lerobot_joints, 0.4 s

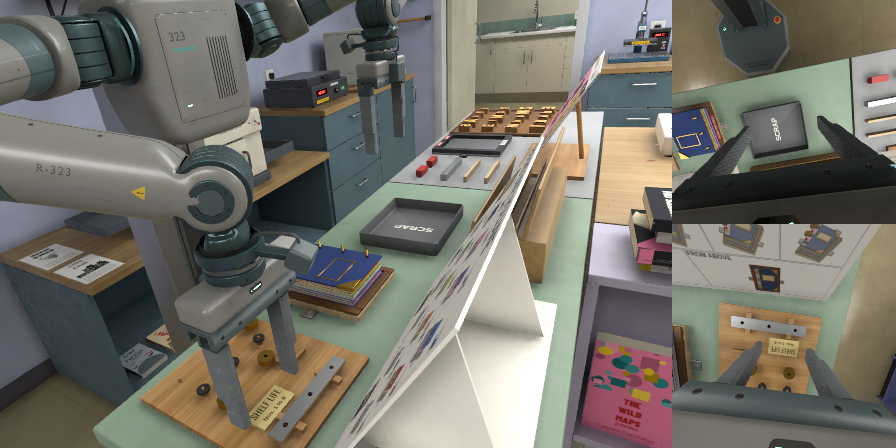R joints 88 59 -107 101 85 -71 -139, 575 -403 45, 0 0 -100, 2 -100 0, 80. L joints 115 37 -119 130 -83 68 -94, 459 166 191, 0 1 -100, 0 100 1, 121. Torso joints 783. Camera 891 -651 431, -53 73 -42, 83 54 -11
{"right_j1.pos": 87.6, "right_j2.pos": 59.5, "right_j3.pos": -107.5, "right_j4.pos": 100.8, "right_j5.pos": 84.9, "right_j6.pos": -70.8, "right_j7.pos": -138.6, "right_grip.pos": 63, "left_j1.pos": 115.0, "left_j2.pos": 37.1, "left_j3.pos": -118.9, "left_j4.pos": 129.8, "left_j5.pos": -82.5, "left_j6.pos": 67.9, "left_j7.pos": -93.8, "left_grip.pos": 95, "t1.pos": 783.2}

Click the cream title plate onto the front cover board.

{"right_j1.pos": 85.6, "right_j2.pos": 58.8, "right_j3.pos": -107.7, "right_j4.pos": 99.9, "right_j5.pos": 83.8, "right_j6.pos": -69.0, "right_j7.pos": -138.3, "right_grip.pos": 56, "left_j1.pos": 115.0, "left_j2.pos": 37.1, "left_j3.pos": -119.0, "left_j4.pos": 129.8, "left_j5.pos": -82.5, "left_j6.pos": 67.9, "left_j7.pos": -93.8, "left_grip.pos": 95, "t1.pos": 783.2}
